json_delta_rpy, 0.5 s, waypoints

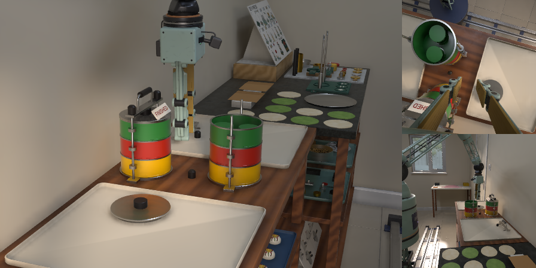R 699 472 174, -2 -1 -100, -14 99 -1, 49. Camera 265 1656 573, 30 -90 -31, -95 -32 2

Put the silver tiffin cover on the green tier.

{"arm": {"position": {"x": 57.9, "y": 124.5, "z": -96.8}, "rotation": {"roll": 0.9, "pitch": -1.0, "yaw": 1.9}}}
